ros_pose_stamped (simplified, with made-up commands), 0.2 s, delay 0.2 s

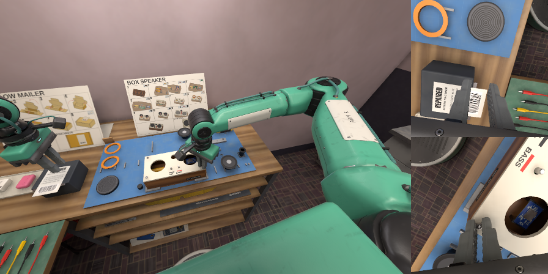R 451 -119 93, 1 -1 -100, 78 62 0, 8. L 537 342 181, -1 0 -100, -100 8 1, 22. Base. Camera 132 -26 567, 68 -23 -70, -32 -95 0
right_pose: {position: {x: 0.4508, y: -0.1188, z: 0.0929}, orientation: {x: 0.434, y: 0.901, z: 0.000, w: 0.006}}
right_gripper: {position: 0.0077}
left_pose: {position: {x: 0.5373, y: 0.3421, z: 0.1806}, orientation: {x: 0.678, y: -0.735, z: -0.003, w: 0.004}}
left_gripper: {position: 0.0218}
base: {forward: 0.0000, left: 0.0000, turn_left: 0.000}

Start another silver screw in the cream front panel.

right_pose: {position: {x: 0.4508, y: -0.1181, z: 0.0902}, orientation: {x: 0.793, y: 0.609, z: 0.002, w: 0.005}}
right_gripper: {position: 0.0000}
left_pose: {position: {x: 0.5377, y: 0.3426, z: 0.1807}, orientation: {x: 0.678, y: -0.735, z: -0.003, w: 0.004}}
base: {forward: 0.0000, left: 0.0001, turn_left: 0.000}
